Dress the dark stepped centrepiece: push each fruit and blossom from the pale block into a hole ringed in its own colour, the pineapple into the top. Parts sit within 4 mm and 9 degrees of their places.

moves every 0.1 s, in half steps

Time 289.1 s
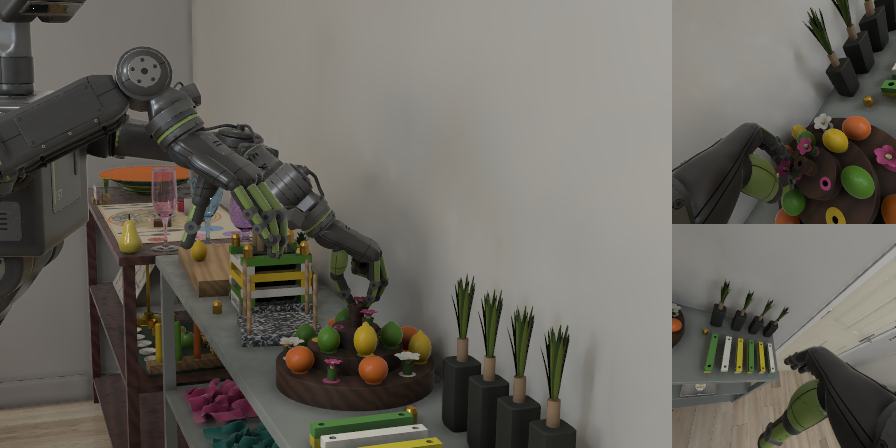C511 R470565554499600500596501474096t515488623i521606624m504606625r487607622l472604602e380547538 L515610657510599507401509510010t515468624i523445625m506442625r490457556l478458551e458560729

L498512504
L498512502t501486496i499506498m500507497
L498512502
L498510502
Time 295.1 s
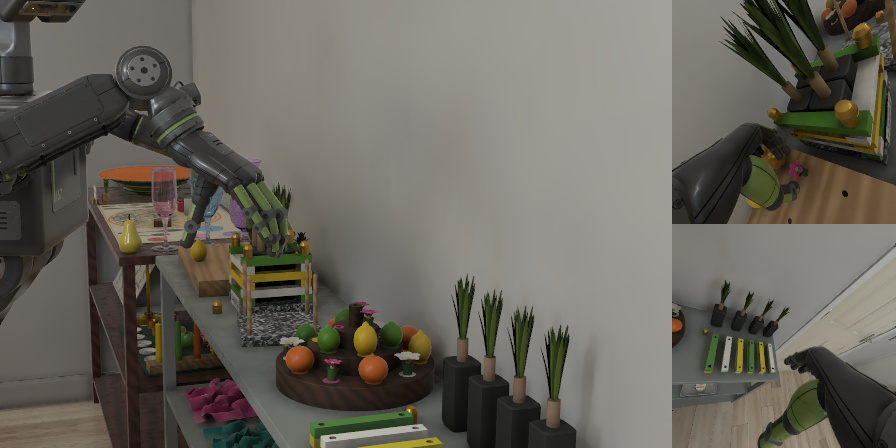C511 R470565554499600500596501474096t515488623i521606624m504606625r487607622l472604602e380547538 L470621800513599507410509543039t515480624i524426625m506426625r490459566l478461560e374547806

hold
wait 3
L500498498
L500498496
hold
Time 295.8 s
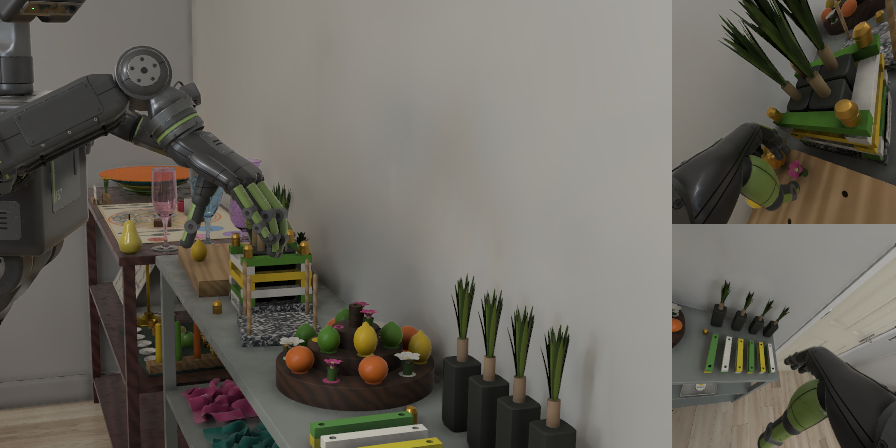C511 R470565554499600500596501474096t515488623i521606624m504606625r487607622l472604602e380547538 L471621800513599507410509543039t515480624i524426625m506426625r490459566l478461560e375548806

hold
hold
L500510498
L500520496
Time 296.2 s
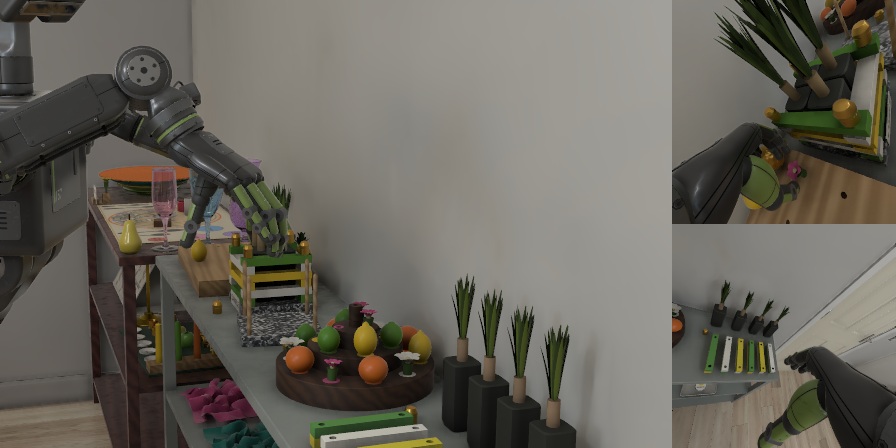C511 R469565554499600500596501474096t515488623i521606624m504606625r487607622l472604602e380547538 L471623799513599507410509543039t515480624i524426625m506426625r490459566l478461560e375548806

L500524498
L498522500
L498514500
L500506498
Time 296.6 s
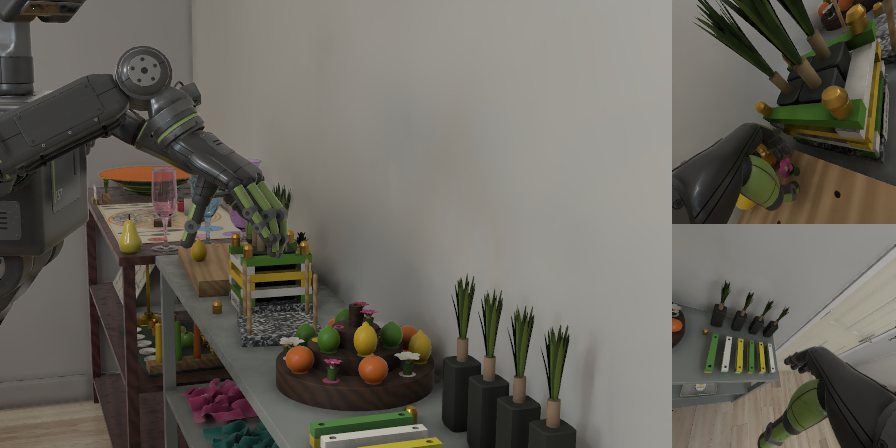C511 R470565554499600500596501474096t515488623i521606624m504606625r487607622l472604602e380547538 L471627799513599507410509543039t515480624i524426625m506426625r490459566l478461560e377548806

L500500500
hold
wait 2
Lt500496500i500503500m500505500
L500498498500502500500i500503500
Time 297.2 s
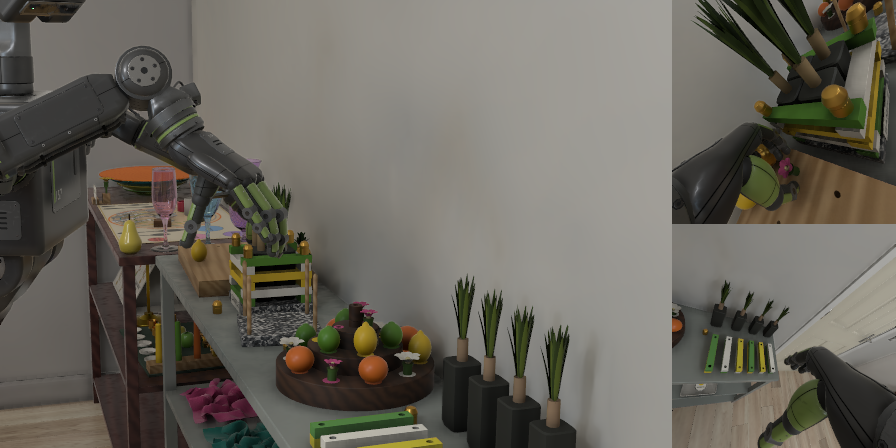C511 R470565554499600500596501474096t515488623i521606624m504606625r487607622l472604602e380547538 L471627799513599507410509543037t515479624i524426625m506427625r490459566l478461560e377548806

Li500503500m500505500
Lt500497500i500503500m500505500
Li500503500m500505500
Lt500497500i500503500m500505500
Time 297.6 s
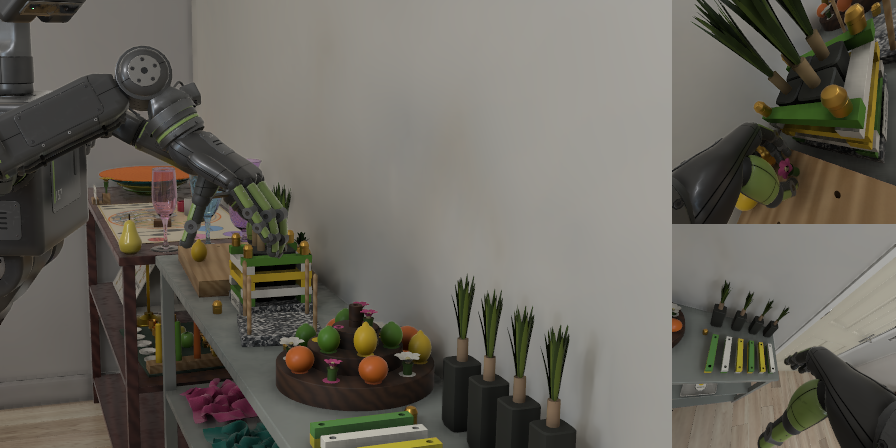C511 R470565554499600500596501474096t515488623i521606624m504606625r487607622l472604602e380547538 L471627799513599507410509544028t515475624i524431625m506434625r490459566l478461560e377548806

Lt500497500i500503501m500505500
Lt500497500i500503501m500505500
Lt500497500i500503500m500505500
Lt500497500i500505500m500505500
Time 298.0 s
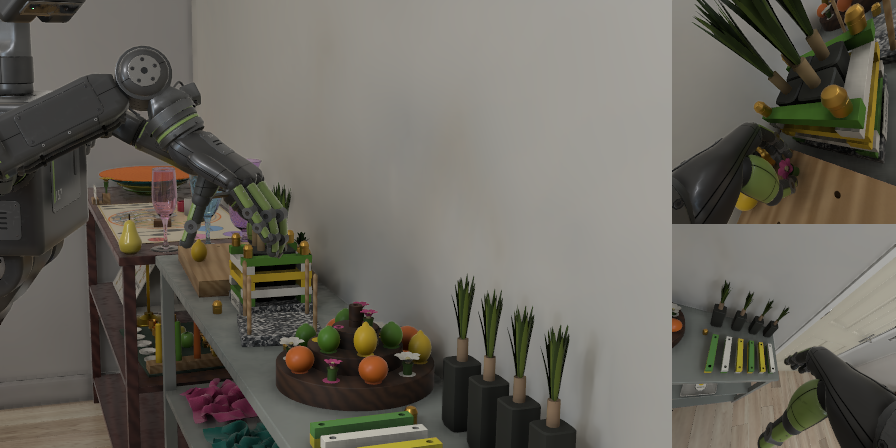C511 R470565554499600500596501474096t515488623i521606624m504606625r487607622l472604602e380547538 L471627799513599507410509544021t515472624i524434626m506440625r490459566l478461560e377548806

Lt500496500i500505500
Li500505500
L498490500t500502500i500505500
L498480500i500506500
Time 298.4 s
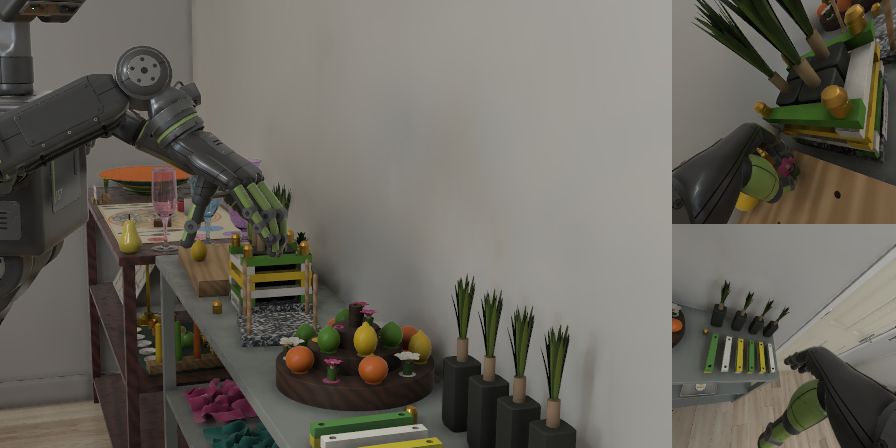C511 R470565554499600500596501474096t515488623i521606624m504606625r487607622l472604602e380547538 L471626799513599507410509544014t515470624i524439626m506443625r490459566l478461560e377548806

L500468500t500494499i499502499m500503499r500500499
L500456500t501487497i499502499m500505498r500500497l501500497
L500436500502502500500t501490498i499500499m500503499
L498420496500506500500t501492498i499502499m500504498r500500497
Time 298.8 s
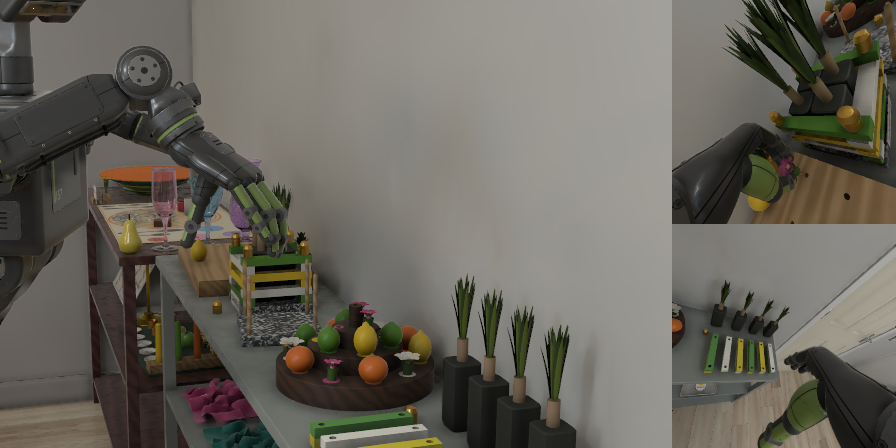C511 R470565554499600500596501474096t515488623i521606624m504606625r487607622l472604602e380547538 L471617799513599507411509544011t515468624i524440626m507444625r490459564l479461557e374547806

L496404492500510500500t501491498i499504499m499505498r500500497l501500498
L494392488500514500500i499505498m499505497l500500498e482502500
L492386482500514500500t500490497m499506497r500500497l500500498e488508500
L492386476500514500500t500489497i499506498r500500497l500500498
